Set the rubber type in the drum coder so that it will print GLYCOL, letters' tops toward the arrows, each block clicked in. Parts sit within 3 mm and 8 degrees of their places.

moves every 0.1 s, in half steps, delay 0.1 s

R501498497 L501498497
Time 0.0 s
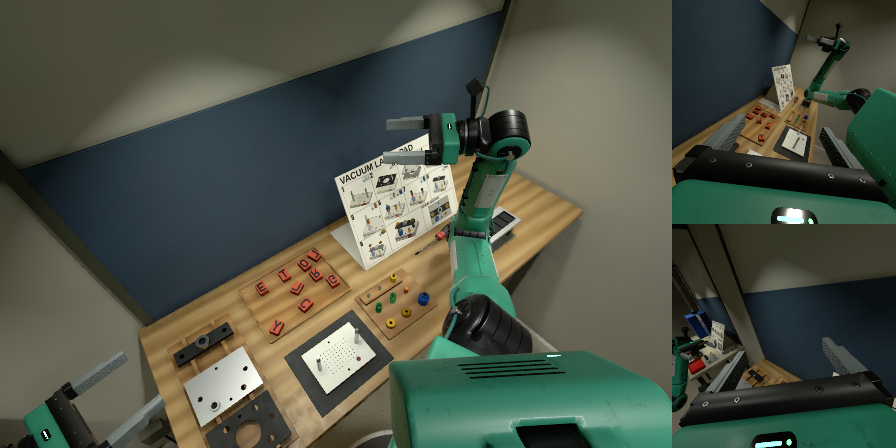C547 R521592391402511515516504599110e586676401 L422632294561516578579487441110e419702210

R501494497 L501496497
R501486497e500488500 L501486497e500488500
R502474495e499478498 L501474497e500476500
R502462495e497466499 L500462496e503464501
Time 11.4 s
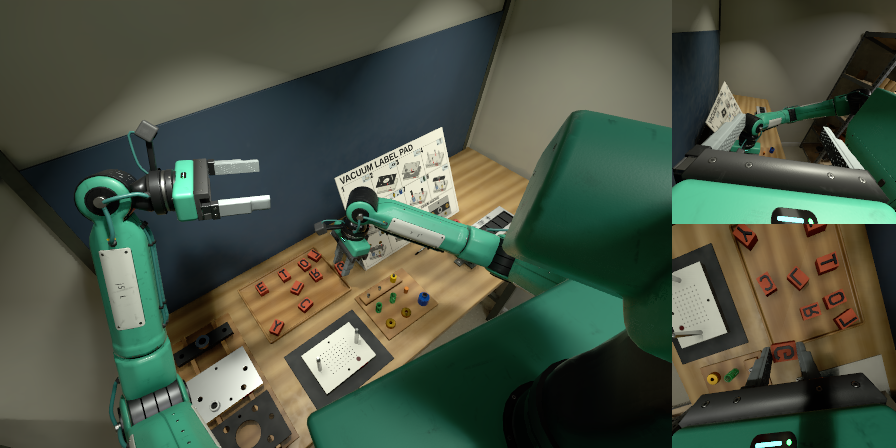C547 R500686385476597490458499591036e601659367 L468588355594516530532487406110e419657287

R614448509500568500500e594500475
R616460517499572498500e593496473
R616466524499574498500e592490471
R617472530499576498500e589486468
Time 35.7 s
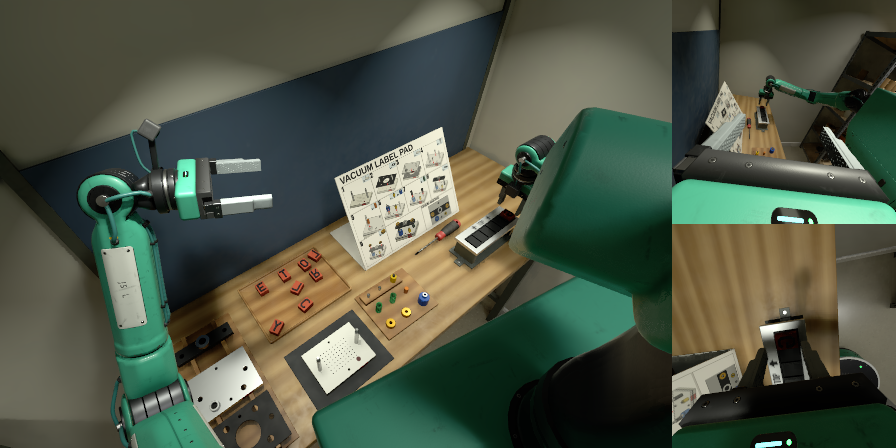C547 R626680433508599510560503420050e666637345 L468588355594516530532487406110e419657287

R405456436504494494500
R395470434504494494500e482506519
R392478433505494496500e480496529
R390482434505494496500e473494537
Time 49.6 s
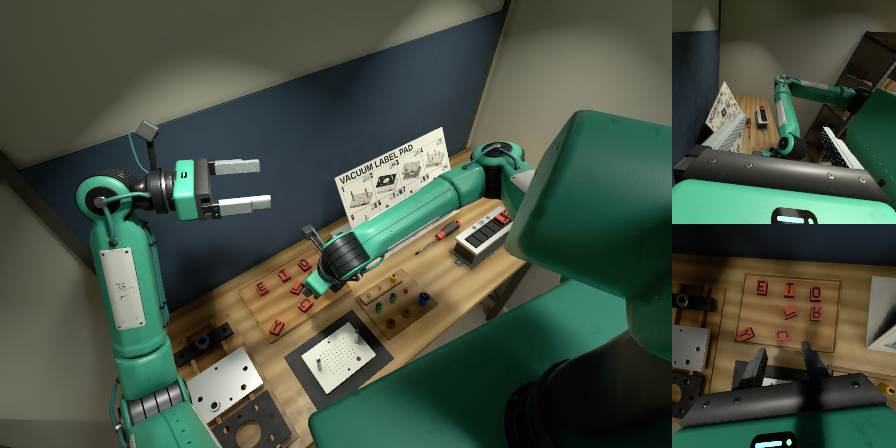C547 R478676363463589528558498581050e579612389 L468588355594516530532487406110e419657287

R405554451501466502500
R423564461501474502500
R452560478498486501500
R481550491
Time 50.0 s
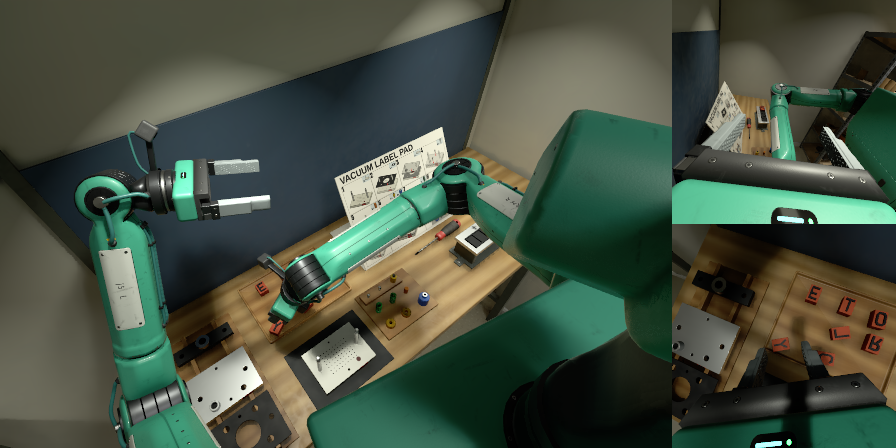C547 R456687352458589518536498593050e561619383 L468588355594516530532487406110e419657287

R499532498501500502500
R504516498501500502500
Re500500500
R503500501
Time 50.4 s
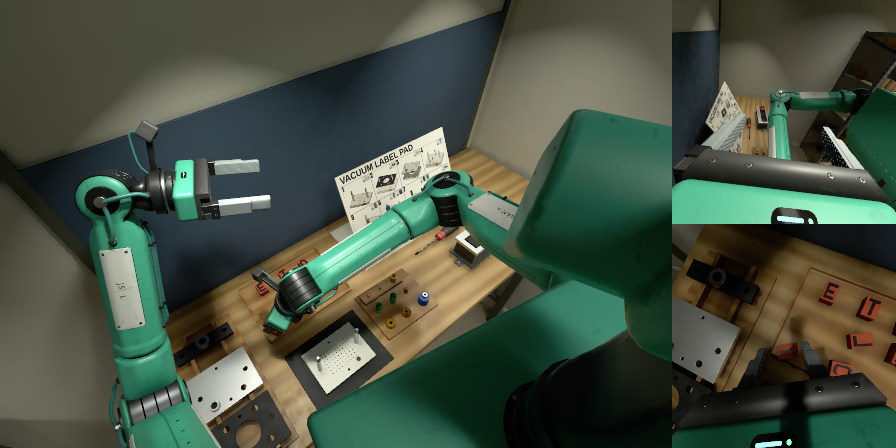C547 R453695351457589517534499594050e558624381 L468588355594516530532487406110e419657287

hold
hold
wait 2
R504500500
R507500501
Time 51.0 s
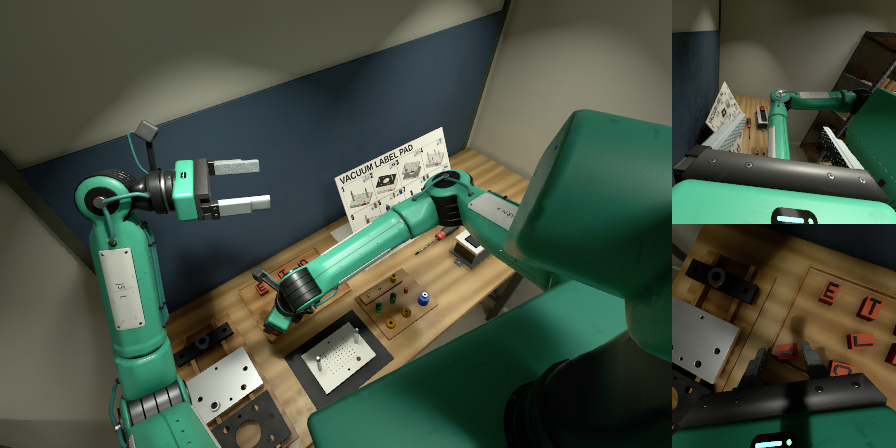C547 R453695351457589517534499594050e558623381 L468588355594516530532487406110e419657287

hold
hold
hold
R503514501500504500500
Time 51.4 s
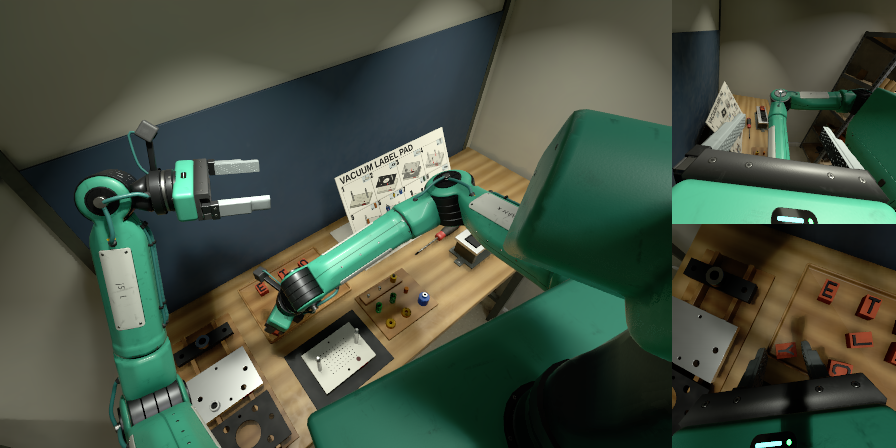C547 R454695352457589517534499594050e559623381 L468588355594516530532487406110e419657287

R502530504500506500500
R502540504
R503536501
R504526498
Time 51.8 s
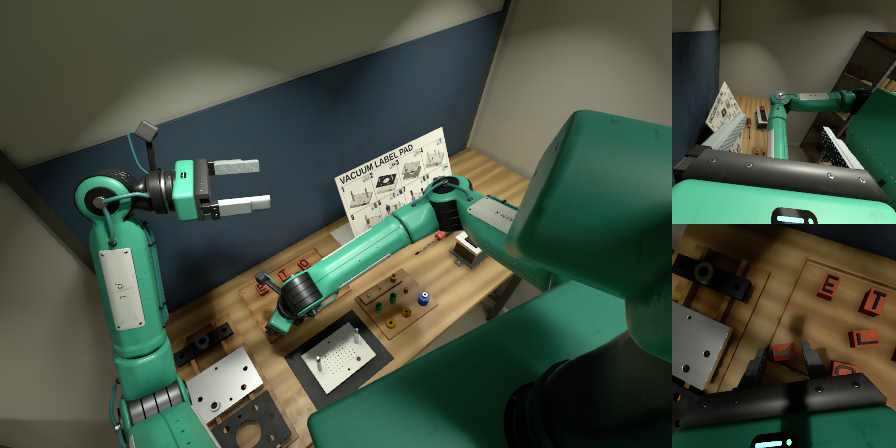C547 R454701353458589518537499593050e558627380 L468588355594516530532487406110e419657287

R502514499
hold
R504500498
R504498498500500500470
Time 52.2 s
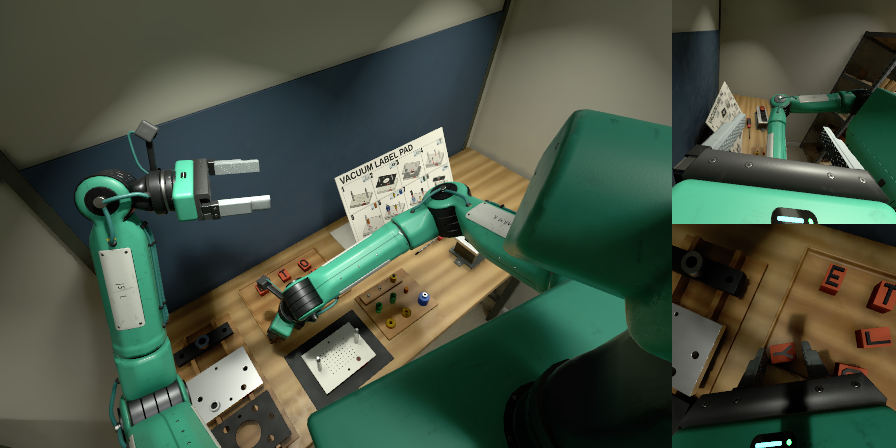C547 R454705353457589518537499593050e558630379 L468588355594516530532487406110e419657287

hold
R502498499
hold
hold
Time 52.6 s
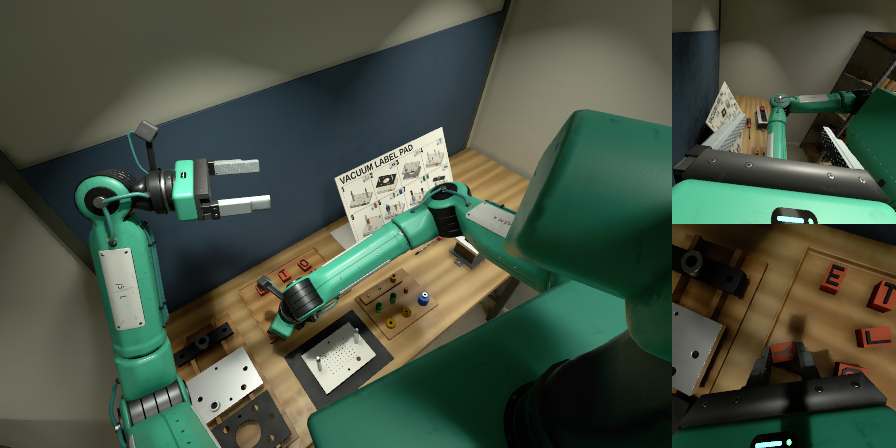C547 R454705352458589518537499593035e559630379 L468588355594516530532487406110e419657287

hold
R502476499e496482506
R504450500e501468513
R519422509e517452523
R539408517500496500500e541442532
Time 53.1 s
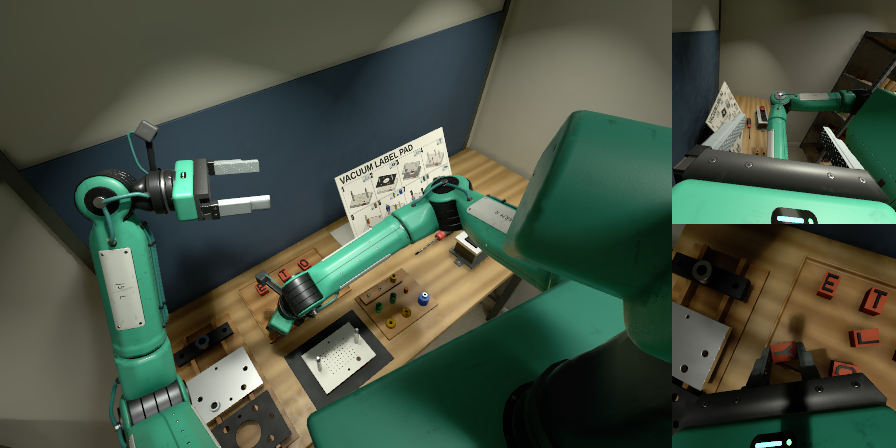C547 R455699353458589518537499593035e559626380 L468588355594516530532487406110e419657287

R568408528500490500500e570438538
R590420538500486500500e597436539
R602434546500484500500e614442533
R607446546500482500500e624444525
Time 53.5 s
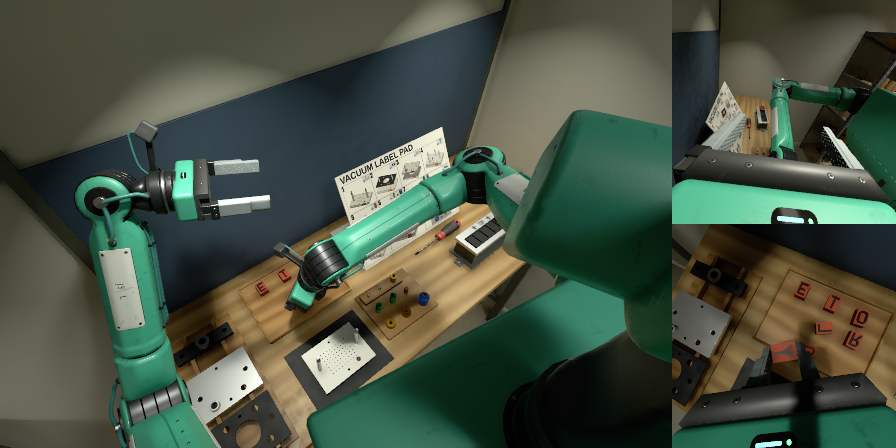C547 R469680359456589515530498595035e573613388 L468588355594516530532487406110e419657287

R609458547499480498500
R613462550497480499500
R615468551498478501500
R618472552500478500500e636462480
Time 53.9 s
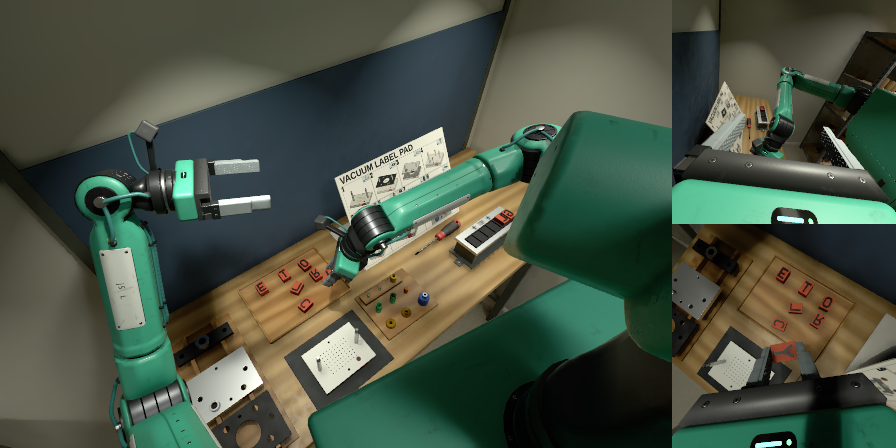C547 R492672370455589508516499599035e600603391 L468588355594516530532487406110e419657287

R618476552500478500500e629464470
R618480552500478500500e627474460
R615484551500478500500e622484453
R615486551499478498500e606490449
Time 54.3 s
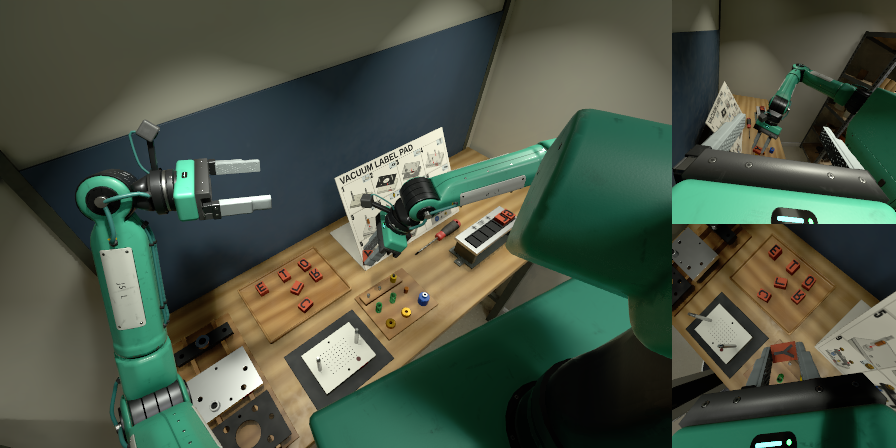C547 R518667381454589500499499600035e630596385 L468587355594516530532487406110e419657287

R618490552499478498500e600496445
R619490553500478500500e592500441
R615494551500478500500e578502445
R615496549500478500500e564500449
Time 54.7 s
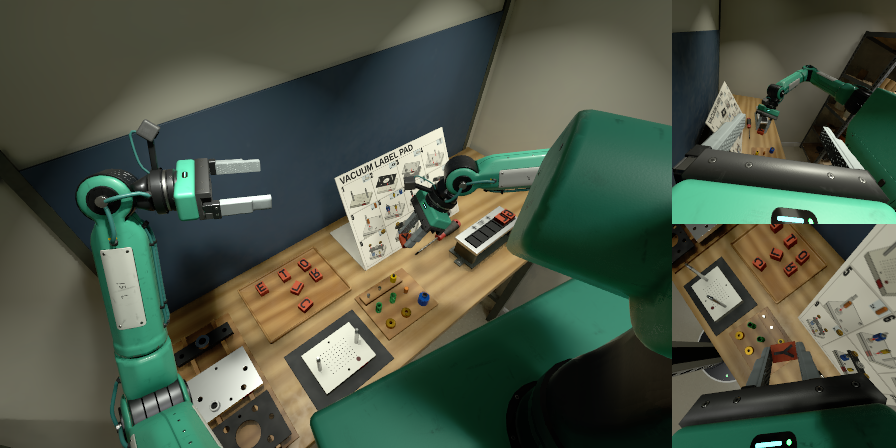C547 R543665392455589492483500599035e652595372 L468588355594516530532487406110e419657287

R615498551499476498500
R620500551501476497500
R620504551502476499500
R615506551500478500500
